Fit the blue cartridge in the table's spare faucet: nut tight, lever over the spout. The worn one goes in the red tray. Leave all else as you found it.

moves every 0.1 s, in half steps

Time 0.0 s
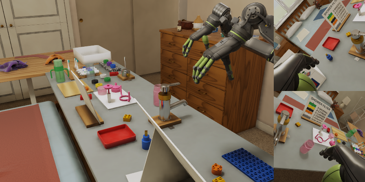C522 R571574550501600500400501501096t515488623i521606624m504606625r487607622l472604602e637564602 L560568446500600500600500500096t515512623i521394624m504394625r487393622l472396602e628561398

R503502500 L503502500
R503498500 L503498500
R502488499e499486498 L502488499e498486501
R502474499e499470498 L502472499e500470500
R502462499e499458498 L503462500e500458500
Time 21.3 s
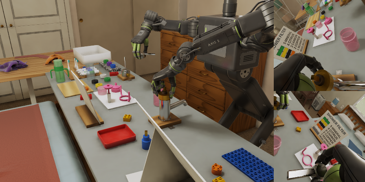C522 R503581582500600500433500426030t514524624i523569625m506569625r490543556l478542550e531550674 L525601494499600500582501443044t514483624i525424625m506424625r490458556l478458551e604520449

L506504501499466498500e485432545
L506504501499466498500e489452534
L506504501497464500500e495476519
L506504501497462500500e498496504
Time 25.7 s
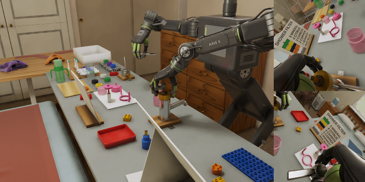C522 R503581582500600500433500426030t514524624i523569625m506569625r490543556l478542550e531550674 L525601494500600500586500449056t515489624i523418626m506418625r490460566l479461559e606528445

L503504500500556500500e501578479
L503502500498564501500e492580486
L503500500500578500500e475588497
Re500494500 L502502499500590500500e452576513
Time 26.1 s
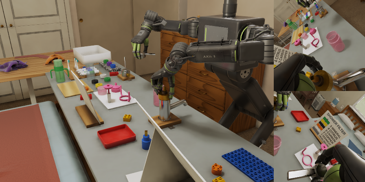C522 R504581582499600500433500426030t514524624i523569625m506569625r490543556l478542550e531551674 L525601494500600500549500413056t515489624i523418626m506418625r490460566l479461559e604546442

L503502500500602500500
L501500502501612502500
L501502502501618502500e407508556
L503500500498618501500e406490564
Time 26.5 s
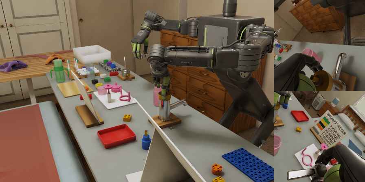C522 R503581582500600500433500426030t514524624i523569625m506569625r490543556l478542550e531550674 L525601494500600501468501405056t515489624i523418626m506418625r490460566l479461559e587553451

L503500500498618501500e412484572
L502500499497616500500
L502500499497604500500e440466566
L502500499497586500500e457446555
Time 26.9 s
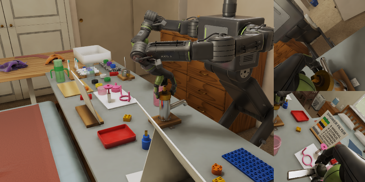C522 R503581582500600500433500426030t514524624i523569625m506569625r490543556l478542550e531550674 L525601494500600501409501458056t515489624i523418626m506418625r490460566l479461559e571549465

L500500497497552502500e479456532
hold
hold
L502502496499500498500
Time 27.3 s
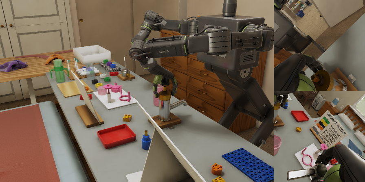C522 R503581582500600500433500426030t514524624i523569625m506569625r490543556l478542550e531550674 L525601494500600500404500472056t515489624i523418626m506418625r490460566l479461559e569544469

hold
L503500500
Lt500495500i500504500m500505500
hold
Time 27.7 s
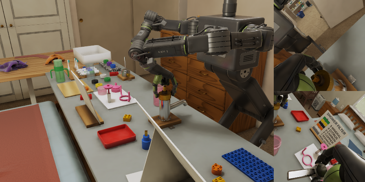C522 R503581582500600500433500426030t514524624i523569625m506569625r490543556l478542550e531550674 L525601494500600500404500473053t515487624i523420626m506420625r490460566l479461559e568544469

Lt500495500i500505500m500505500
Lt500501500i500505500m500505500
Lt499500500i500501500m500501500
Lt501488499i500506499m500505499r500500499l500500499
Lt502473495i499511498m500510497r500500497l501500497
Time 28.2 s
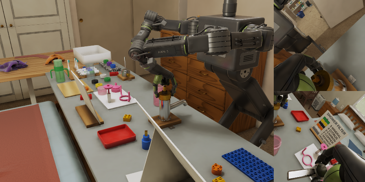C522 R503581582500600500433500426030t514524624i523569625m506569625r490543556l478542550e531550674 L525601494500600500404500472048t515486624i524423626m506423625r490460565l478461559e568544469

Lt503464491i499517497m499516495
L504502499501496502500r500500497
L504502499501468502500t503465490i498519496m499518495r500500497l501499497
L504502499500436500500e525500470
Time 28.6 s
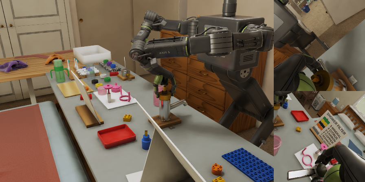C522 R503581582500600500433500426030t514524624i523569625m506569625r490543556l478542550e531550674 L525601494500600500410500457045t515484624i524424626m506424625r490460561l479461555e570545468

L504502499500408500500r500500497
L504502499498390501500t504464490r500500497l500500498
L504502499500382500500e575496430
L504502499500382500500
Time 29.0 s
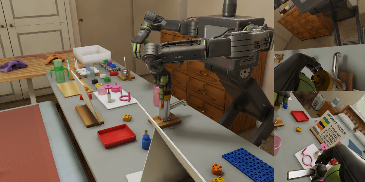C522 R503581582500600500433500426030t514524624i523569625m506569625r490543556l478542550e531550674 L525601494500600499470499405045t514485624i524424625m506424625r491460559l479460553e582544455

L504502499500382500500r500499498l500499498e593482440
L504504499501382502500
L504504499500394503500e576462468
L504504499498408501500r499499499l500499499
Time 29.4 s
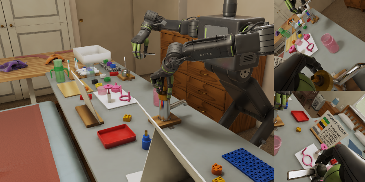C522 R504581582500600500433500426030t514524624i523569625m506569625r490543556l478542550e531550674 L525601494500600500550500413045t514485624i524424625m506424625r491459557l479459551e600539445

L504504499500416500500
L504504499500432500500e523442507
L504504499500446500500r500498499e506428521
L504504499497452500500
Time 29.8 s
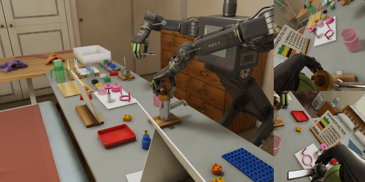C522 R503581582500600500433500426030t514524624i523569625m506569625r490543556l478542550e531550674 L525601494500600501585501447045t514484624i524424625m506424625r490457556l478458551e605526446

L504504499497452500500e494440528
L506504498497452500500e497474512
L504504499499448498500e498508497
L504504499500442500500e494532489
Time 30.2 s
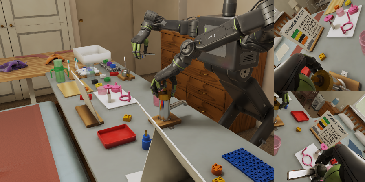C522 R503581582500600500433500426030t514524624i523569625m506569625r490543556l478542550e531550674 L525601494500600501598500482045t514484624i524424625m506424625r490457556l478458551e605520449

L504504499498440501500e487542487
L503504500497436500500e474546493
L503504500499418498500
L503504500500400500500
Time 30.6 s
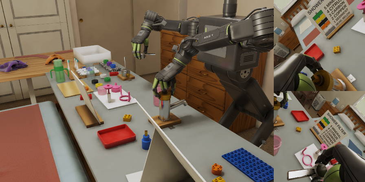C522 R504581582500600500433500426030t514524624i523569625m506569625r490543556l478542550e531550674 L525601494500600501593500537045t515484624i524424625m506424625r490457556l478458551e599528448

L503504500497390500500
L502502499497384500500e407494566
L502502499499382498500e413492574
L502502499499382498500e423496574
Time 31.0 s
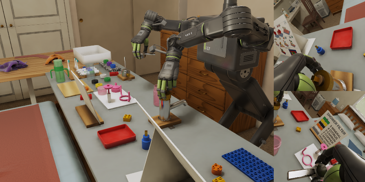C522 R503581582500600500433500426030t514524624i523569625m506569625r490543556l478542550e531550674 L525601494499600501532499595045t515485624i524424625m506424625r490457556l478458551e581527461

L502502499499380498500
L502502499499382498500e448500564
L502502499499396498500
L502502499497412500500
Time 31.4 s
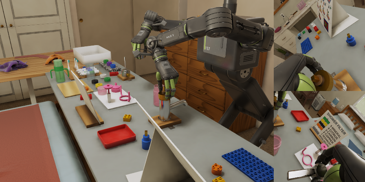C522 R503581582500600500433500426030t514524624i523569625m506569625r490543556l478542550e531550674 L525601494500600500452500588045t514484624i524424625m505424625r490457556l478458551e569528473

L502502499500446500500
hold
L503502498500496500500
hold
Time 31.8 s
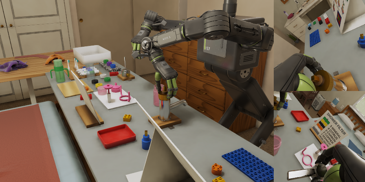C522 R503581582500600500433500426030t514524624i523569625m506569625r490543556l478542550e531550674 L525601494499600500438500578045t514485624i524424625m505424625r490457556l478458551e568530475

hold
L502502499500504500500t505471493i498515497m501513496
L502502499500506500500t502489499i499506499m500505499
L502502499500508500500t500501500i500499500m500499500
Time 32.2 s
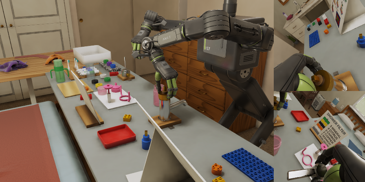C522 R504581582500600500433500426030t514524624i523569625m506569625r490543556l478542550e531550674 L525601494499600500440500580047t515485625i523424625m506424625r490457556l478458551e568530475

L500502497500516500500t499503500i500497500m499497500e504486502
L500502497500542500500t499504500i500495500m500495500
L503502500500570500500t500505500i500493500m500493500r500501502l500501501
L504502499502594499500t500503500i500496500m501495500r500502506l500502505
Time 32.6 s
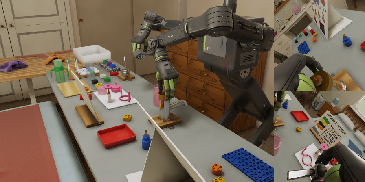C522 R503581582500600500433500426030t514524624i523569625m506569625r490543556l478542550e531550674 L525601494500600500476500597058t514490625i523417626m505418625r490457557l478459551e570527473

L504502499502610499500t501500500i500499500m501498500r500502504l500501504e545472460
L503500498500614500500r500502507l500500505
L503500500500614500500m500501500l501501504
L503502500500616500500t500499500m500501500r500501505l501501504e578496434
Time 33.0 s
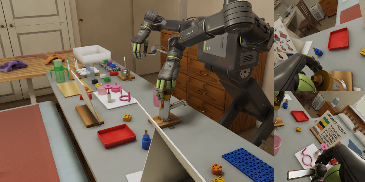C522 R503581582500600500433500426030t514524624i523569625m506569625r490543556l478542550e531550674 L525601494500600500559500581057t515490625i523417625m506417625r490460564l478461557e582523462

L502502499500616500500t500499500r500500502
L502502499503610500500r500500501e588510438
L503502498503602500500l500500501
L503500498501588502500e560502470
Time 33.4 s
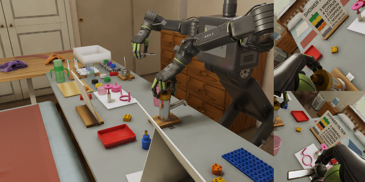C522 R504581582500600500433500426030t514524624i523569625m506569625r490543556l478542550e531550674 L525601494500600500599500513057t515489625i523417626m506418625r490460566l479461559e600525449

L502500499501570502500
L499500498500562500500e523490494
L502502499502560499500
L500500500501558502500e512526486
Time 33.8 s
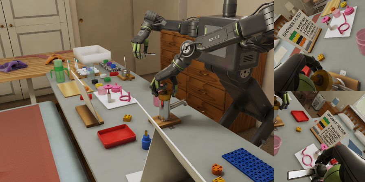C522 R503581582500600500433500426030t514524624i523569625m506569625r490543556l478542550e531550674 L525601494500600500594500466056t515489625i523418625m506418625r490460566l479461560e606524447

L500502500501556502500e509562475
L502502499500558500500e506576475
L504502499500558500500e495578484
L503502500500568500500e485580491
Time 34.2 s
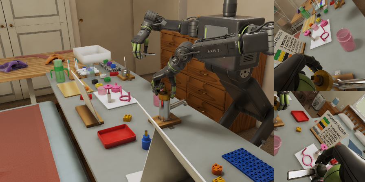C522 R503581582500600500433500426030t514524624i523569625m506569625r490543556l478542550e531550674 L525601494500600500571500430056t515489625i523418625m506418625r490460566l479461560e606538442

L503502500500584500500e467576503
L503502500501596502500
L501500502501606502500
L501500502500614500500e412508549
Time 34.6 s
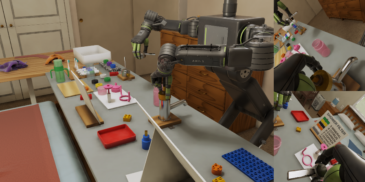C522 R503581582500600500433500426030t514524624i523569625m506569625r490543556l478542550e531550674 L525601494500600500505500400056t515489625i523418626m506418625r490460566l479461560e595551446

L501500502500618500500
L501500502498618501500
L503502500498616501500e418496570
L502502499498612501500e426472571
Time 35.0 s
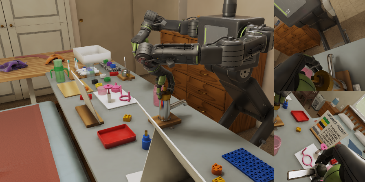C522 R503581582500600500433500426030t514524624i523569625m506569625r490543556l478542550e531550674 L525601494500600501427501432056t515489625i523418626m506418625r490460566l479461560e577552459

L502500499497600500500e444448565
L502500499496578501500e461446551
L502500496497542500500
hold
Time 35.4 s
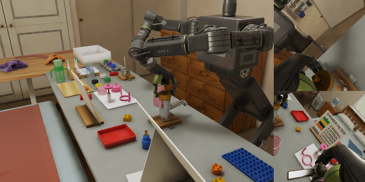C522 R503581582500600500433500426030t514524624i523569625m506569625r490543556l478542550e531550674 L525601494500600500404501473056t515489625i523418626m506418625r490460566l479461560e568543469

hold
hold
hold
Lt500498500i500502500m500503500
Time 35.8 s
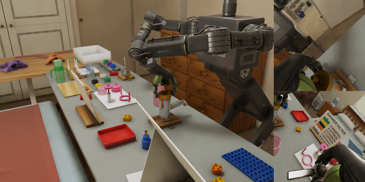C522 R503581582500600500433500426030t514524624i523569625m506569625r490543556l478542550e531550674 L525601494501600500404500472056t515489625i523418626m506418625r490460566l479461560e568544469

L503500500t500495500i500505500m500505500
Lm500505500
Lt500496500i500505500m500505500
Lt500501500i500501500m500501500
Lt500491499i500504500m500505499l500500499
Lt501477496i499510498m500511497r500500497l501500497
